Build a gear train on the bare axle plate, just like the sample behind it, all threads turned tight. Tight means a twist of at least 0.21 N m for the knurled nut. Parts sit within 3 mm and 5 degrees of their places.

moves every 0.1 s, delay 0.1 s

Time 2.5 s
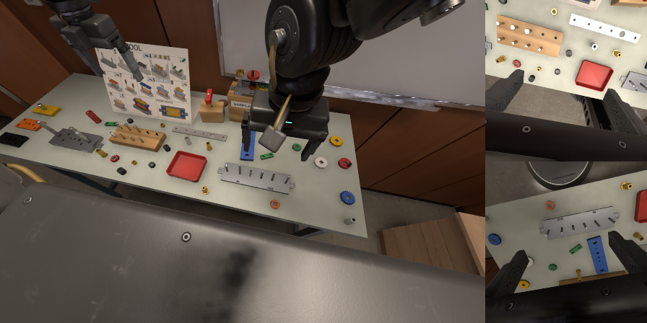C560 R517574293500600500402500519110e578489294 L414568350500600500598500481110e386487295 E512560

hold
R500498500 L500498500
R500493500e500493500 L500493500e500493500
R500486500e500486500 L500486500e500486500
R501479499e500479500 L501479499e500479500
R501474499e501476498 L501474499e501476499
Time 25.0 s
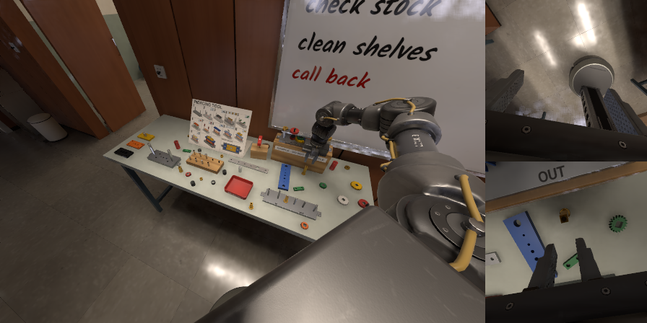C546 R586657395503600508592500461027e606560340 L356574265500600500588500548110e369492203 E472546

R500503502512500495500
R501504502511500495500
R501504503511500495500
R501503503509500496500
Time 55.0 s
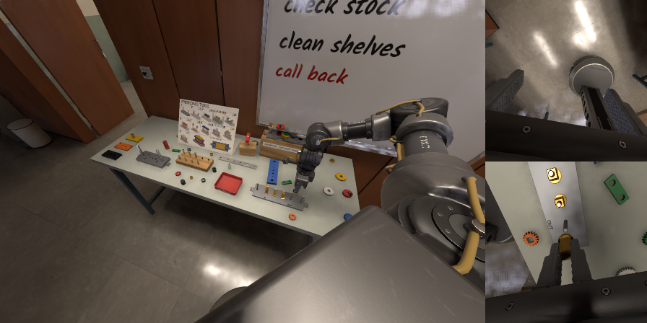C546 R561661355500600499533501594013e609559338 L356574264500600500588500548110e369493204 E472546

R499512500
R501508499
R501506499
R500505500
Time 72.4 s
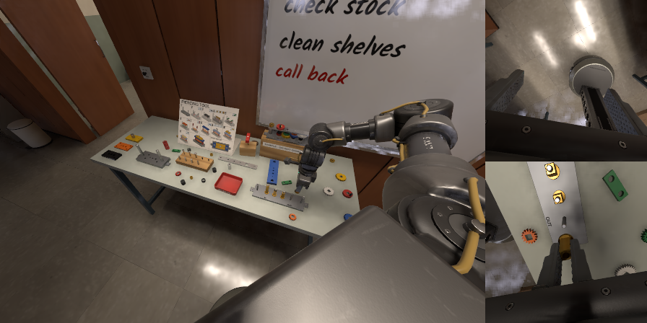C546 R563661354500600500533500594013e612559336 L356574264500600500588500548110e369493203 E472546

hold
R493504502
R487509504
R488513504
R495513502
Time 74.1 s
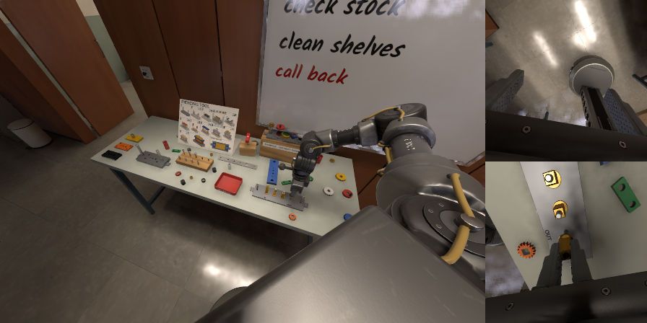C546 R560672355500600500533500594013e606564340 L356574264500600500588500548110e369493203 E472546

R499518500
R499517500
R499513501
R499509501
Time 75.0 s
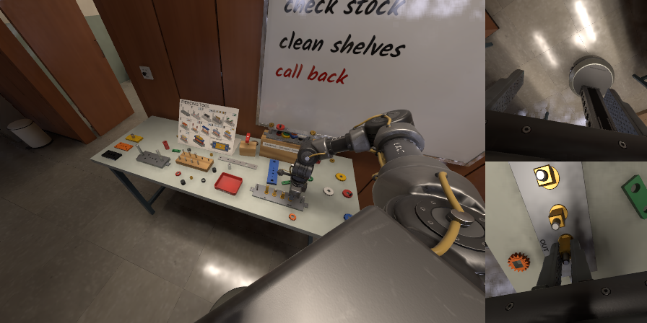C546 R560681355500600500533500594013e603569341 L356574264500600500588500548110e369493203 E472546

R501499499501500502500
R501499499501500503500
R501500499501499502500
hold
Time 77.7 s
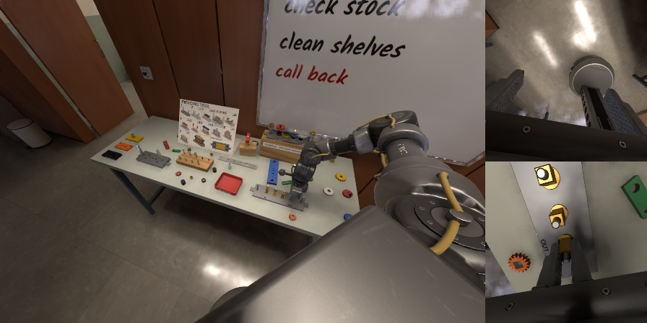C546 R560681355497600501533500594013e605569340 L356574264500600500588500548110e369493204 E472546

R501500499500498500500
hold
R501501499500499500500
hold
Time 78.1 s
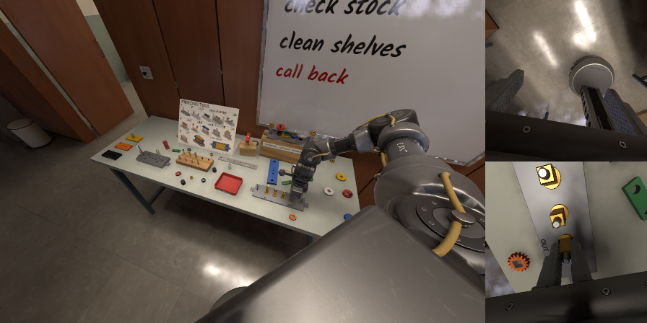C546 R560681355497600501531500595013e605569340 L356574264500600500588500548110e369493203 E472546

R501501499500501500500
hold
R501502499500502500500
hold
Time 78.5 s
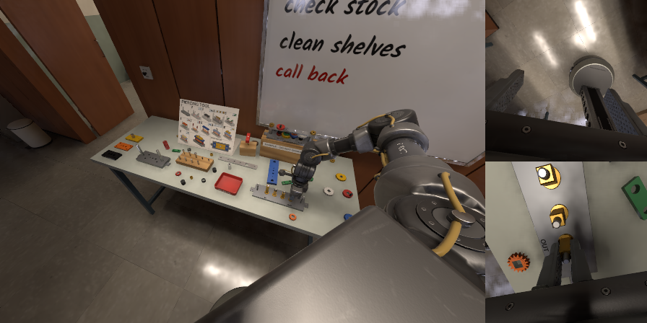C546 R560681355498600501532500595013e605569340 L356574264500600500588500548110e369493203 E472546

R501502499500502501500
hold
R501502499499502500500
hold
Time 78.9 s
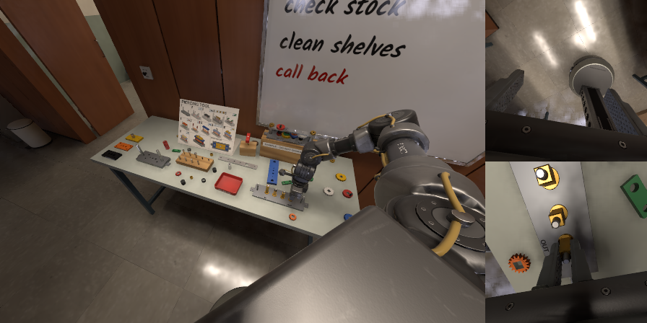C546 R560681355498600501534500594013e605569340 L356574264500600500588500548110e369493204 E472546

R501503499
R501503499500499501500
hold
R501504499500499500500
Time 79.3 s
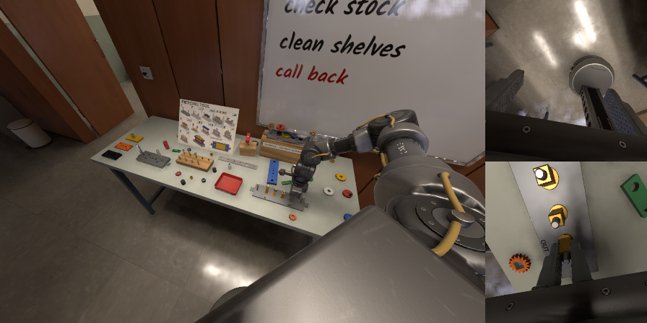C546 R560681355497600501534500594013e605569340 L356574264500600500588500548110e369493204 E472546

R501505499500499500500
hold
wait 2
R501498499
R501490499
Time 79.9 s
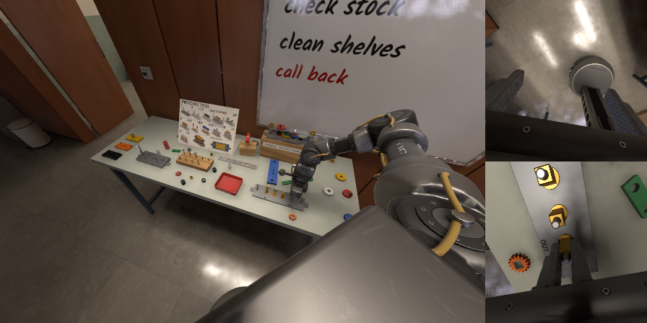C546 R560681356498600501534500594013e605569341 L356574265500600500588500548110e369493204 E472546

R501483499
R501479499
R501479499
R501480499
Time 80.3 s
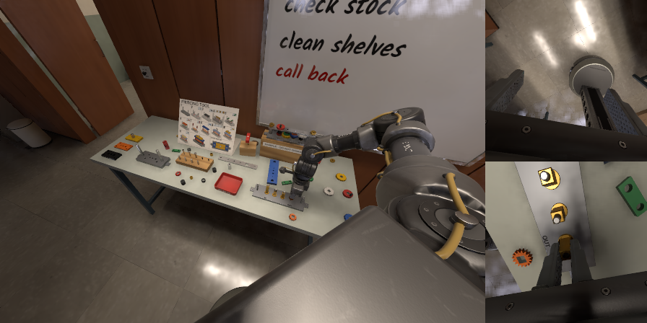C546 R560674355497600501533500594013e608565339 L356574264500600500588500548110e369493203 E472546

R501481499
R501481500
R500480499
R501480499
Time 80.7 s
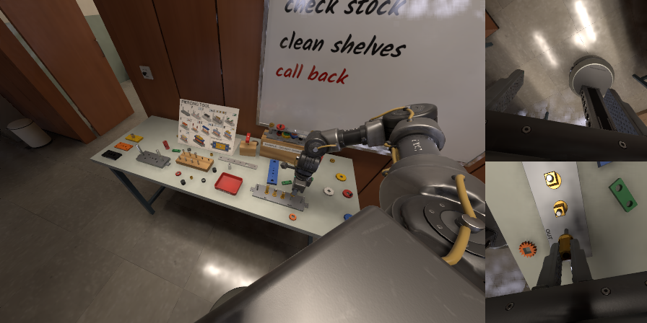C546 R561668355497600501533500594013e610563337 L356574264500600500588500548110e369493203 E472546

R505483498499499499500
R509487497499500497500
R508493498
hold
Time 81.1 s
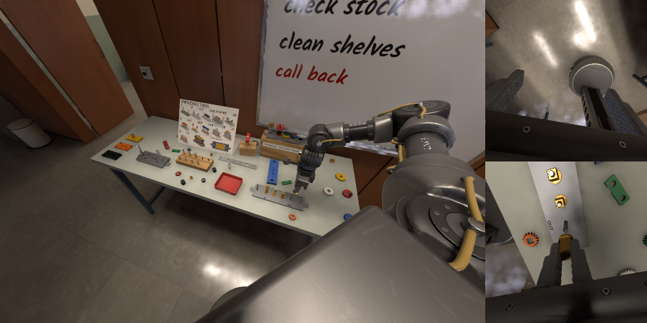C546 R563661354500600500533500594013e612559336 L356574264500600500588500548110e369493204 E472546

hold
hold
R500500499
hold
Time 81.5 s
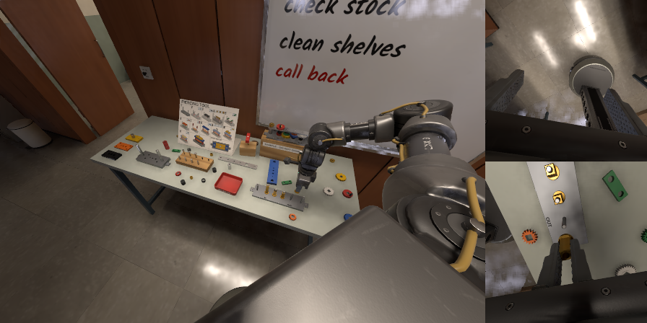C546 R563660354500600500533500594013e612559336 L356574264500600500588500548110e369493203 E472546

hold
R500500499
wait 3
R494505502500499500500
R489510504
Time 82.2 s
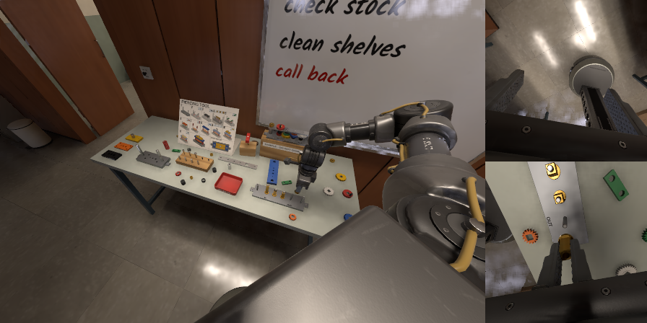C546 R563661354500600500533500594013e612559336 L356574264500600500588500548110e369493203 E472546

R490513504500499500500
R496513502e491503506
R500511500
R501507500
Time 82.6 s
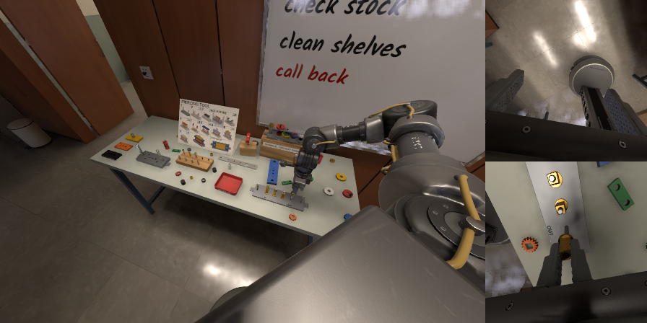C546 R560666355500600500532500595013e608561339 L356574264500600500588500548110e369493203 E472546

R501505499
R500505500
hold
hold
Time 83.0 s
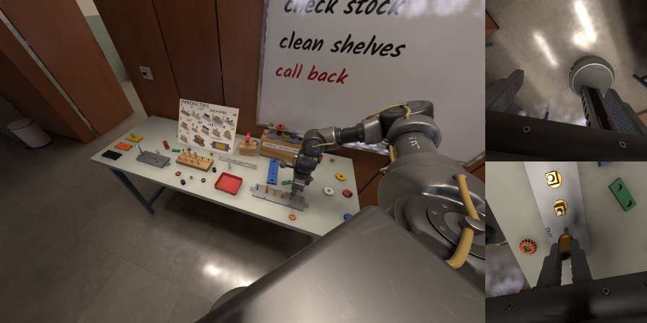C546 R560668355500600500532500595013e607562340 L356574264500600500588500548110e369493203 E472546

hold
hold
R500507499
R500514499
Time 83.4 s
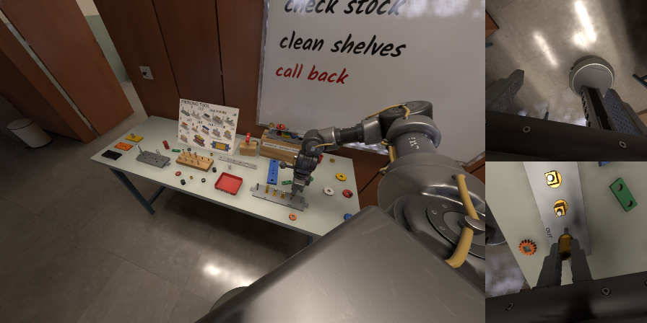C546 R560668355500600500532500595013e607562340 L356574264500600500588500548110e369493203 E472546

R501519500
R500519500
R500519499
R500517499
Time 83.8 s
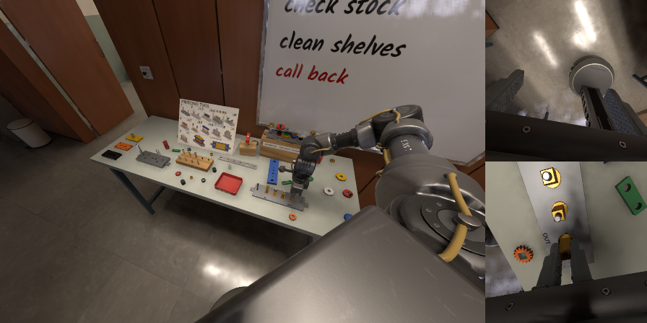C546 R560676355500600500532500595013e605566340 L356574264500600500588500548110e369493203 E472546

R501513499
R500508500
R500504499
hold
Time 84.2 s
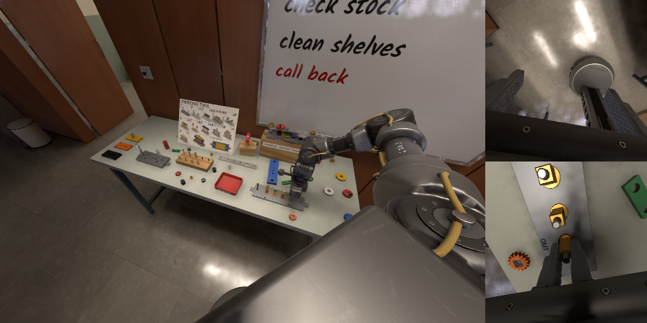C546 R560680355500600500532500595013e604569341 L356574264500600500588500548110e369493203 E472546

hold
R501500499500500501500
R501499499501500502500
R502499499501500502500
R502499499501499502500
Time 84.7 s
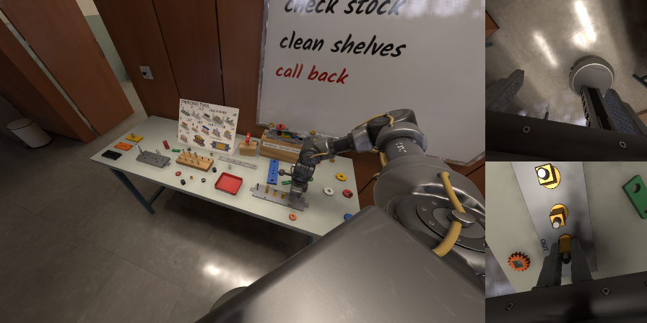C546 R560680355498600501532500595013e605569340 L356574264500600500588500548110e369493203 E472546

R502500499
R502500499500499500500
R502501499500499500500
hold
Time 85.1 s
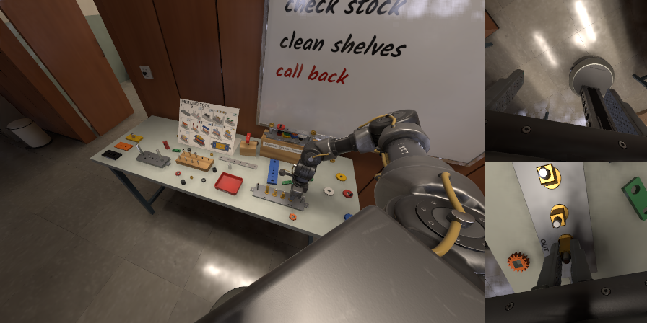C546 R561680355497600501531500595013e606569340 L356574264500600500588500548110e369493203 E472546

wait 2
R502502499500501500500
R502502499500502500500
hold
R502502498500502501500
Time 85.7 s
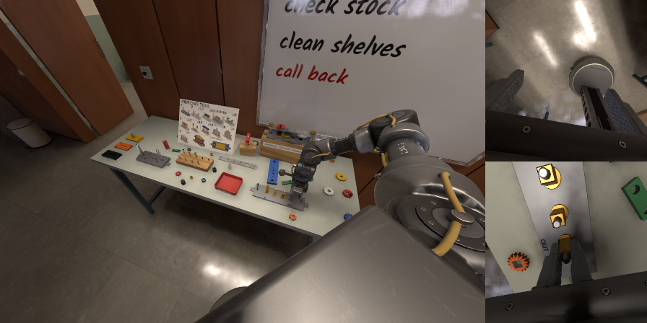C546 R560680355497600502532499595013e605569340 L356574264500600500588500548110e369493204 E472546

hold
R502503498499502500500
hold
hold
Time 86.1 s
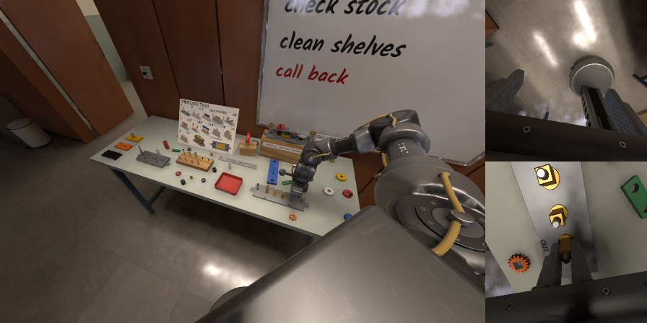C546 R560680355497600502534499594013e605569340 L356574264500600500588500548110e369493203 E472546

R502503499500499501500
hold
R502504499500498500500
R502505498
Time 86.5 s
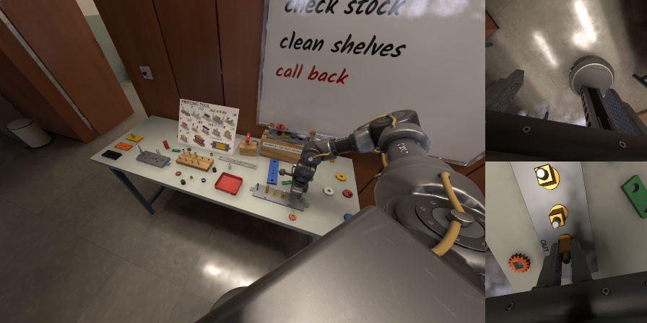C546 R560680355497600501534500594013e606569340 L356574264500600500588500548110e369493204 E472546

hold
hold
R502502498
R502499498
R502499498500499500500
